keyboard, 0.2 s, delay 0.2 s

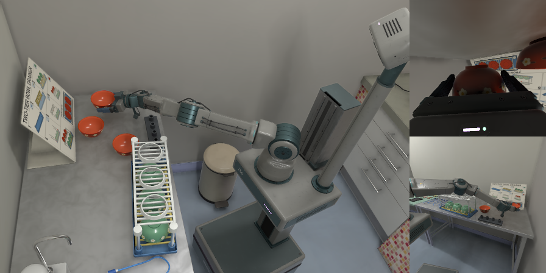R -361 1178 1292, -92 35 19, -21 -2 -98, 108. Base. Camera 2047, 8 72 69, 99 -11 0

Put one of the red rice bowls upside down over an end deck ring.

> d17 r30 s22 k12 e6 j3 x10
